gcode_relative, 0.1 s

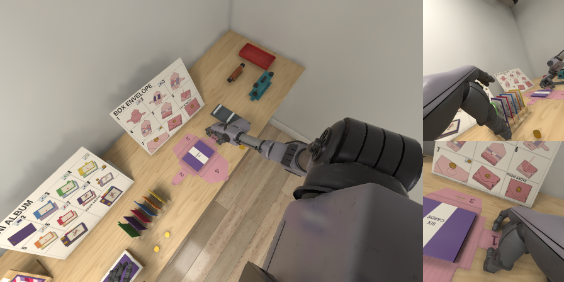R 376 -412 798, 6 30 -95, 94 -33 -4, 23, tips 15 20 109, 23 72 110, 5 44 65, -12 41 57, -27 39 52. L 329 238 977, 24 -74 -62, -58 41 -71, 96, tips 15 12 123, 26 -105 124, 5 -106 125, -16 -106 122, -40 -102 103. Base. Camera 188 -50 1768, 18 -33 -93, -87 -49 0

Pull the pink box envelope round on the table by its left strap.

T1 G91 G1 X-1.5 Y4.7 Z0.1 A0.1 B0.1 C3.1 S8.1
T1 M100 (thumb) 0.0 -1.6 0.1
T1 M100 (index) 0.0 1.4 0.6
T1 M100 (middle) 0.0 1.0 -0.2
